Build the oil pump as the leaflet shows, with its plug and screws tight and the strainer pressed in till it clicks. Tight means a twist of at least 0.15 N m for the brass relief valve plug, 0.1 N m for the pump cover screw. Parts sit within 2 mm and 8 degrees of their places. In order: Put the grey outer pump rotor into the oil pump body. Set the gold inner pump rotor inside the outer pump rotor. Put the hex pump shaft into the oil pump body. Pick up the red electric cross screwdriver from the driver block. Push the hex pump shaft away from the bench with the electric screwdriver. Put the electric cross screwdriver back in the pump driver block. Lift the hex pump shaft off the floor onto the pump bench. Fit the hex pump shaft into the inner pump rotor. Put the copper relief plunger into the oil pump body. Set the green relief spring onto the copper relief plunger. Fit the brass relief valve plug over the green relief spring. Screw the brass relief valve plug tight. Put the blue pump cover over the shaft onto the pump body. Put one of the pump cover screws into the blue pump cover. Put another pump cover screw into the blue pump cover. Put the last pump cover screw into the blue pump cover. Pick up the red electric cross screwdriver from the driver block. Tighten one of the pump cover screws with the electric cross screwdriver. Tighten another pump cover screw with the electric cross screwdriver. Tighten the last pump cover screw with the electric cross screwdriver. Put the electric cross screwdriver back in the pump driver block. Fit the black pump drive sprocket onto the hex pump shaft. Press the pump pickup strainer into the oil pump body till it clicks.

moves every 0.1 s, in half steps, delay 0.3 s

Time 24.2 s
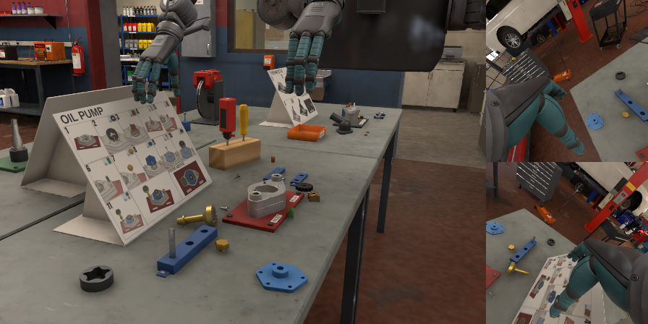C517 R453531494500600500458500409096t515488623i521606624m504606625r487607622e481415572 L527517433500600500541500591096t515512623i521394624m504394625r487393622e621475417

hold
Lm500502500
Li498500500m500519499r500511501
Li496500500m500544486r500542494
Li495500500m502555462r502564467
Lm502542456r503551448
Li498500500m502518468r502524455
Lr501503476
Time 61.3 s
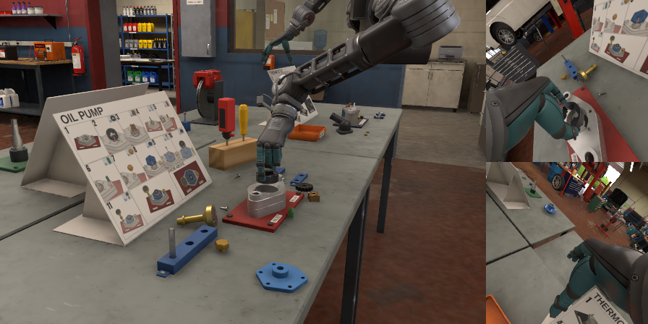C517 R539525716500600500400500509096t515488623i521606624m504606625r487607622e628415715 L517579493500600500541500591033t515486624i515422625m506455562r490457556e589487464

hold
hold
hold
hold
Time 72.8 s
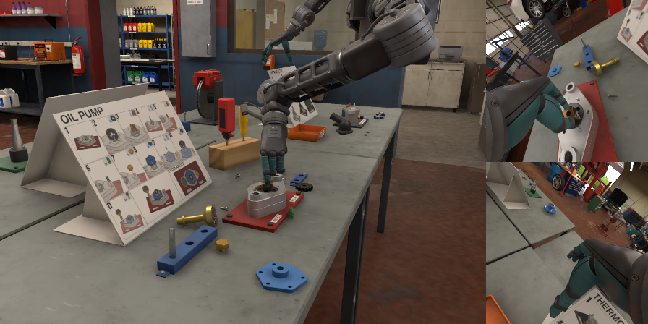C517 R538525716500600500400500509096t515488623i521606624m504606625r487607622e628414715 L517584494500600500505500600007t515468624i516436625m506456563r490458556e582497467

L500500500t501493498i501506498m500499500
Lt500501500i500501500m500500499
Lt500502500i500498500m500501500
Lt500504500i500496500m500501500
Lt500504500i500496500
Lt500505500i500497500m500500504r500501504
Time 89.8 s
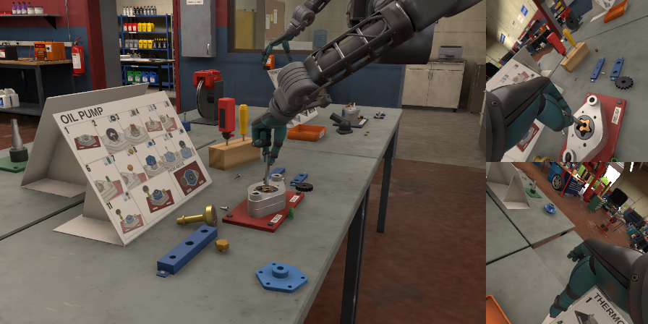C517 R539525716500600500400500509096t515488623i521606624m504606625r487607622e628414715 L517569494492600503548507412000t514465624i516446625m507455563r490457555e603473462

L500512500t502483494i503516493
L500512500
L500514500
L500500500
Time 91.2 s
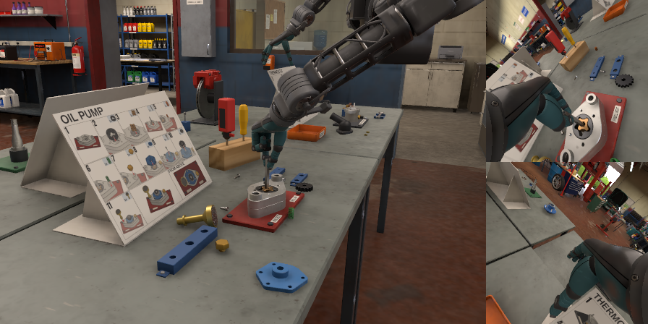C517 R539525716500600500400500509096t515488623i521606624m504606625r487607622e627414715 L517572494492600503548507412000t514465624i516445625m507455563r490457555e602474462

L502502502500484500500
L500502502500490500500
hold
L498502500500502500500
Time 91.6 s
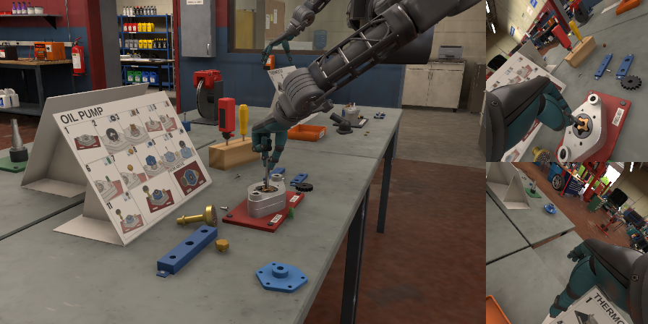C517 R538525716500600500400500509096t515488623i521606624m504606625r487607622e628414715 L517572494492600502558507419000t515465624i516445625m507455563r490457555e603472462

L498502500500508500500
L498500500500514500500
L500500498500520500500
L500502498502524500500
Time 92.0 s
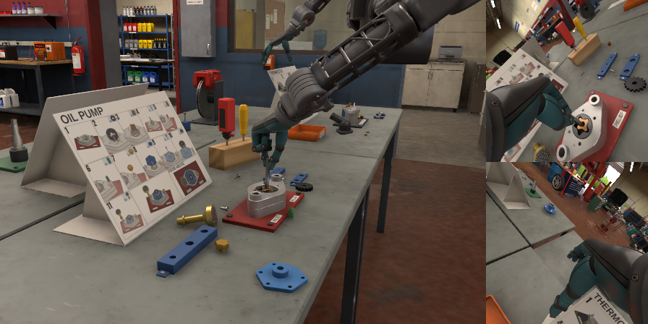C517 R538525716500600500400500509096t515488623i521606624m504606625r487607622e628414715 L517572494491600502561507421000t515465624i516445625m507455563r490457555e604471462

L500502498502526500500
L502500500500526500500
L504502500500524500500
L502502502500520500500
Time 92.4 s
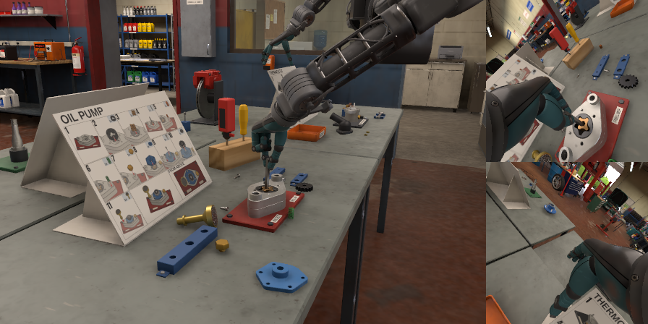C517 R539525716500600500400500509096t515488623i521606624m504606625r487607622e628414715 L517572494492600503551507414000t515465624i516445625m507455563r490457555e602473462

L500500502500516500500
L498500504500510500500
hold
L498502500500498500500
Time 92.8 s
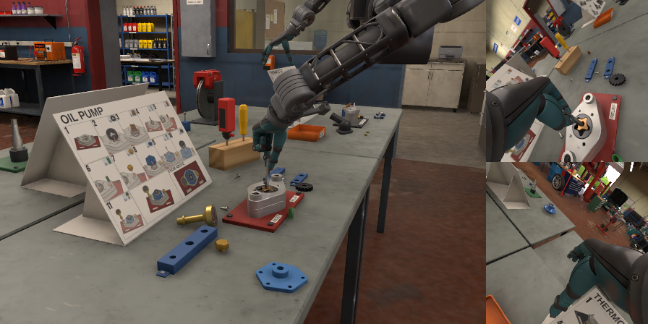C517 R538525716500600500400500509096t515488623i521606624m504606625r487607622e628414715 L517572494492600505537508407000t516465624i516445625m507455563r490457555e600475462

L498502498500492500500
L500500498500486500500
L500500500500480500500
L502502502500476500500
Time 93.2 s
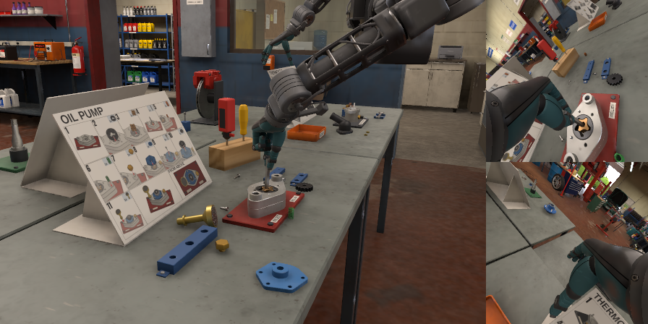C517 R538525716500600500400500509096t515488623i521606624m504606625r487607622e627414715 L517572494492600505533507406000t516465624i516445625m507455563r490457555e599476462

L502502500500482500500
L502502500
L500502500500498500500
hold
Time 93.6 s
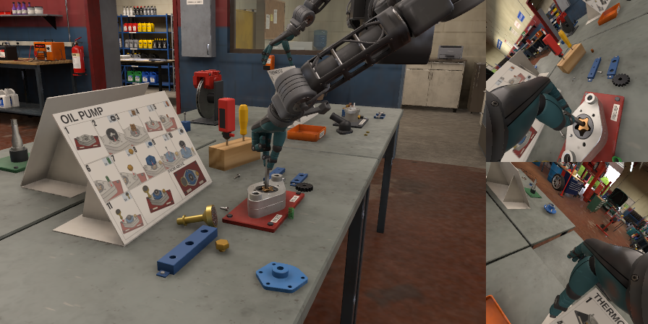C517 R538525716500600500400500509096t515488623i521606624m504606625r487607622e628414715 L516572494492600504545507411000t516465624i516445625m507455563r490457555e601474462

hold
hold
L500506500
L500512500
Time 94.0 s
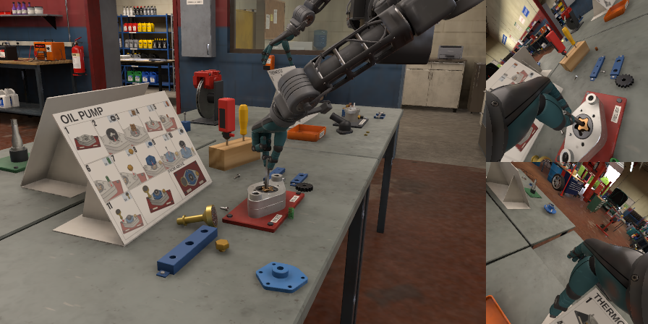C517 R538525716500600500400500509096t515488623i521606624m504606625r487607622e628414715 L517572494492600504548507413000t516465624i516445625m507455563r490457555e602474462

L500516500
L502518500
L502498502t502483493i503515494
hold
hold
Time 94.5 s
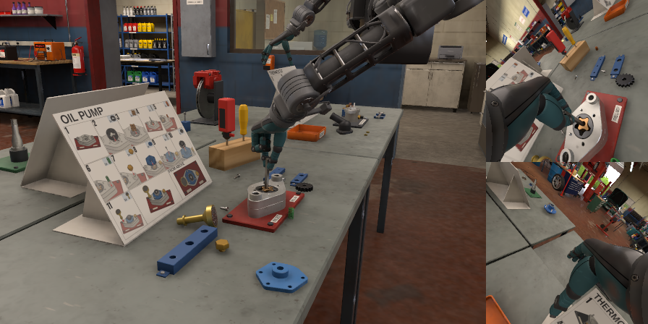C517 R538525716500600500400500508096t515488623i521606624m504606625r487607622e628414715 L516572494491600504548507413000t516465624i516445625m507455563r490457555e601474462

hold
hold
hold
L500484498
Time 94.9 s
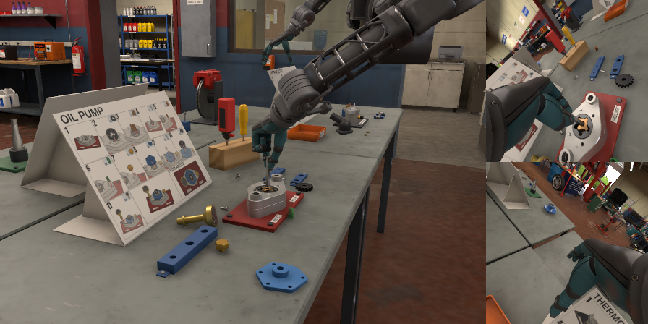C517 R538525716500600500400500509096t515488623i521606624m504606625r487607622e628414715 L517572494492600504548507413000t516464624i518445626m507455563r490457555e601474462

L500470500
L500472500
hold
Lt504483494i501516493
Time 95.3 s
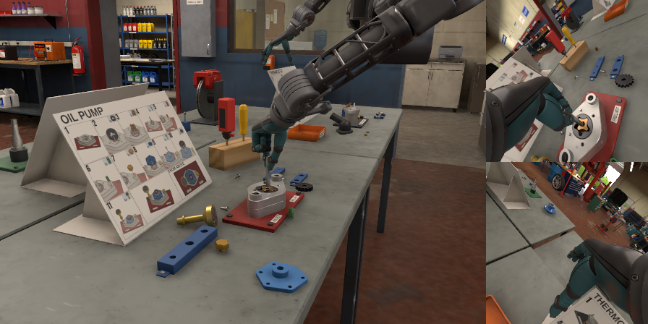C517 R539525716500600500400500509096t515488623i521606624m504606625r487607622e628414715 L517572494492600504548507413000t515464624i518445626m507455563r490457555e602474462

hold
hold
L500502498504500500500
L500504496508500500500
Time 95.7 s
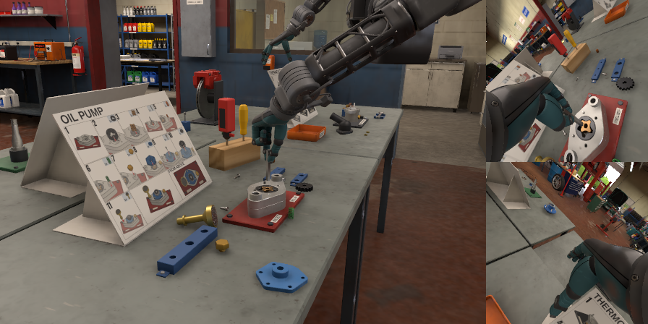C517 R539525716500600500400500509096t515488623i521606624m504606625r487607622e627414715 L517568494492600504548507412000t516464624i518445626m507455563r490457555e603472462

L500506494510500500500
L500506496510500500500
L500508496508500500500
L500510498
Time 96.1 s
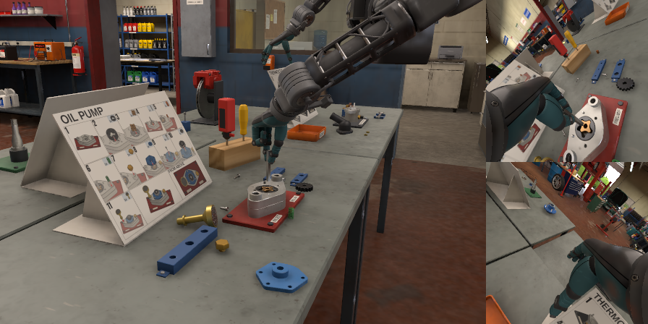C517 R539525716500600500400500509096t515488623i521606624m504606625r487607622e627414715 L517569494492599506548509413000t516464624i518445625m507455563r490457555e603473462

L500512500
L500512502
L500512500
L500512500
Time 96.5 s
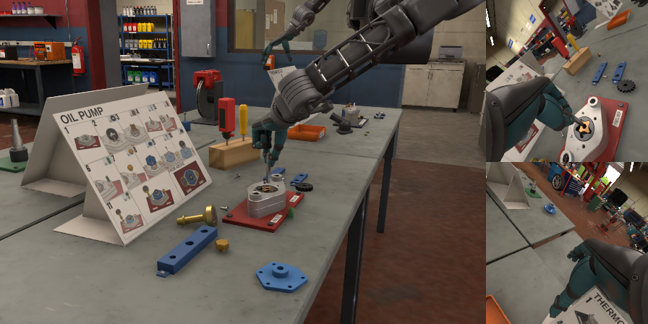C517 R539525716500600500400500509096t515488623i521606624m504606625r487607622e628414715 L517570494492599511548514413000t516464624i518445625m507455563r490457555e602474462

L500512500
L500512500
L500512498
L500512498
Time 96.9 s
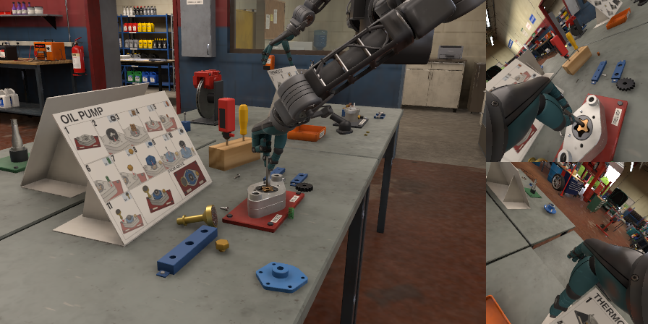C517 R538525716500600500400500509096t515488623i521606624m504606625r487607622e628414715 L517573494492599512548514413000t516464624i518445625m507455563r490457555e601475462

L502516500
L504500504
L504496504
hold
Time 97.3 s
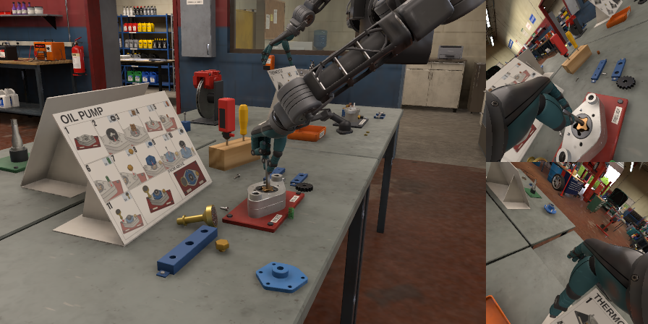C517 R538525716500600500400500508096t515488623i521606624m504606625r487607622e628414715 L516574493491599511548514413000t516464624i518445625m507455563r490457555e600476462

Lt505484494
hold
hold
L502500500500494500500
